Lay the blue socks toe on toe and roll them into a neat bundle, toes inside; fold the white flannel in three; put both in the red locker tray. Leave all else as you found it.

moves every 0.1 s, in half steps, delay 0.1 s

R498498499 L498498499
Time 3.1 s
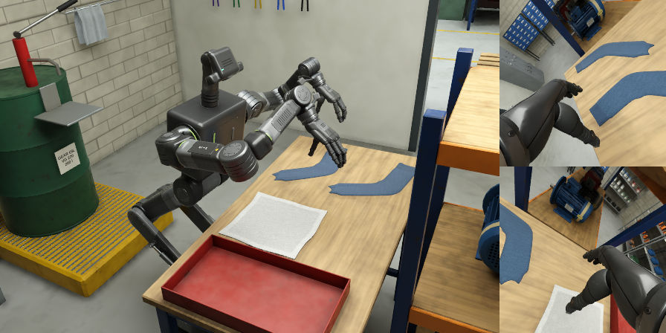C530 R552688573500600500582500442096t515488623i521606624m504606625r487607622l472604602e480665532 L572701684500600500419500558096t515512623i521394624m504394625r487393622l472396602e522703748

hold
L499498497
L502500496497500501500
L505502494e504508496
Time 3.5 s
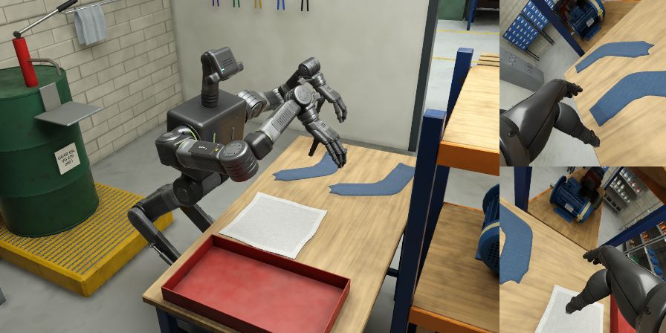C530 R552688573500600500582500442096t515488623i521606624m504606625r487607622l472604602e480665532 L572701683499600499419500558096t515512623i521394624m504394625r487393622l472396602e522703748

R496498500 L507502490495498502500e509512491
L512504486493498501500e510512489
L515506483492498503500e509512491
L517508479492498503500e513512488
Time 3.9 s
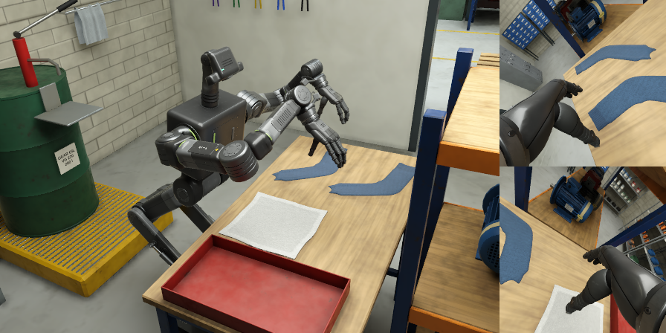C530 R552688573500600500582500442096t515488623i521606624m504606625r487607622l472604602e480665532 L575702681498600495418501557096t515512623i521394624m504394625r487393622l472396602e524705746

L521508477491498504500e519514485
L523510471491498504500e520518483
L526510466491498504500e524514479
L525510463489498504500e521514479
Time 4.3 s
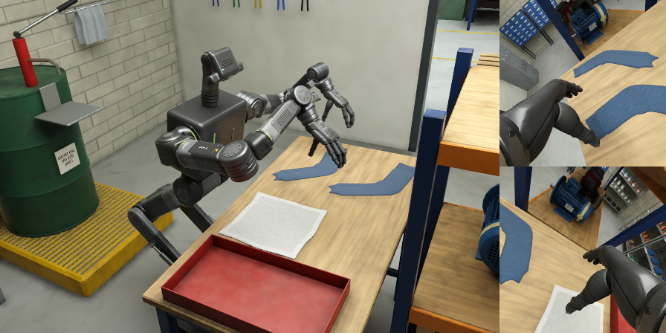C530 R552688573500600500582500442096t515488623i521606624m504606625r487607622l472604602e480665532 L580705675494599489417501556096t515512623i521394624m504394625r487393622l472396602e528707743

L527512460489498504500e525514477
L530512457491498504500e529512474
L532510453494498504500e531510473
L529510450492500503500e533508470
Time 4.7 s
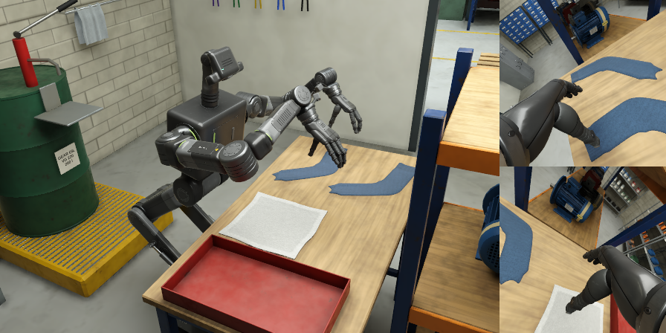C530 R552688573500600500582500442096t515488623i521606624m504606625r487607622l472604602e480665532 L587708664491598482416502554096t515512623i521394624m504394625r487393622l472396602e534709737

L529512447e533506470
L529510445496500500500e534502468
L530508444497498501500e535496466
L530508444e535492466
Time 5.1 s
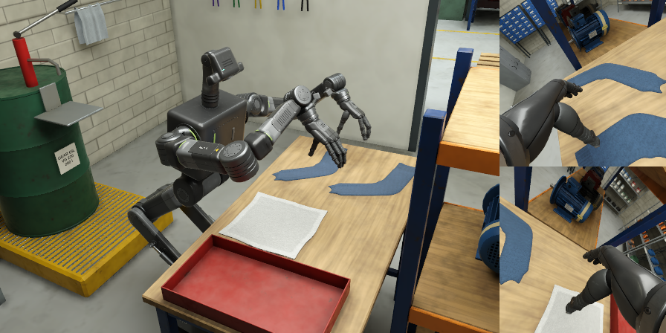C530 R552688573500600500582500442096t515488623i521606624m504606625r487607622l472604602e480665532 L593710655489597480416502554096t515512623i521394624m504394625r487393622l472396602e542709731

L529506445e534488468
L529504447500498496500e530488470
L529502450503498495500e529482472
L528502453503498495500e529476472
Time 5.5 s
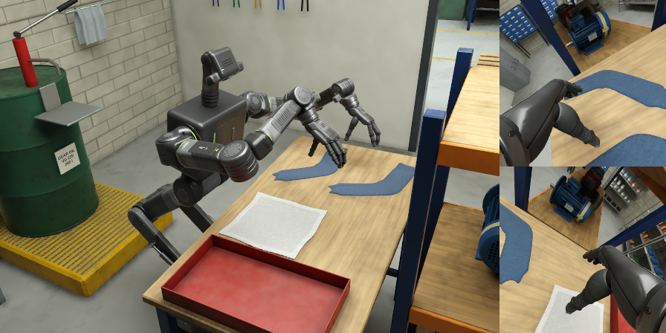C530 R552688573500600500582500442096t515488623i521606624m504606625r487607622l472604602e480665532 L600712643491598481416503554096t515512623i521394624m504394625r487393622l472396602e549706724

L528500458505498494500e528474476
L526500462505496494500e525472477
L528496467506496492500e522470478
L527496473506496492500e519472480
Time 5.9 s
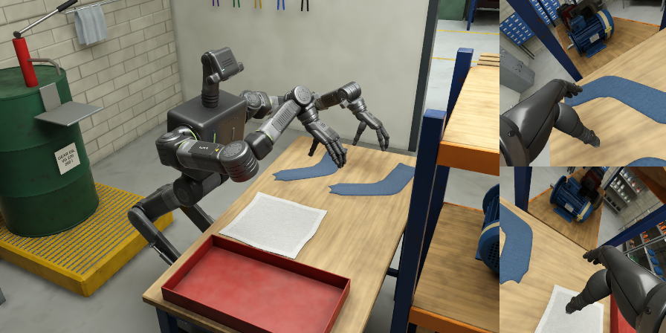C530 R552688573500600500582500442096t515488623i521606624m504606625r487607622l472604602e480665532 L607712635496599485415504552096t515512623i521394624m504394625r487393622l472396602e554700719

L527494478507496490500e517470484
L525494481507496490500e516470486
L524492487507496490500e513472487
L521492490506496492500e510474489
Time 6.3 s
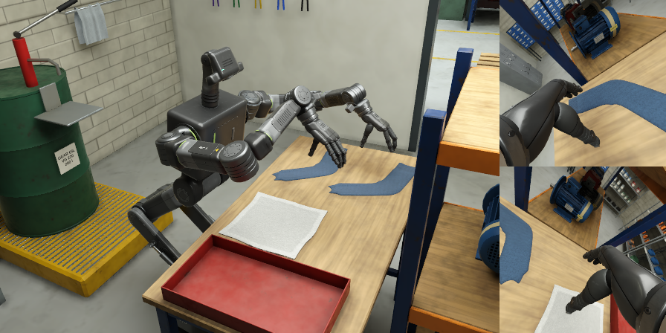C530 R552688573500600500582500442096t515488623i521606624m504606625r487607622l472604602e480665532 L612712632501599490414506550096t515512623i521394624m504394625r487393622l472396602e558694715

L520490492504496491500e509476491
L518492496504496493500e508478493
L515492496505496494500e506482492
L513490497e504486493
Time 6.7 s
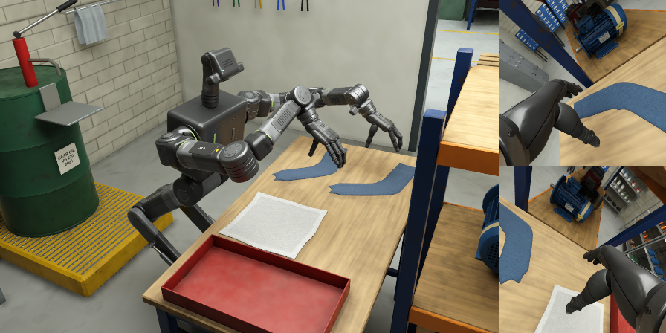C530 R552688573500600500582500442096t515488623i521606624m504606625r487607622l472604602e480665532 L617711631507600493413509548096t515512623i521394624m504394625r487393622l472396602e559689714

L508492497503498495500e503490495
L504496500e503490499
L502496501e503494499
hold
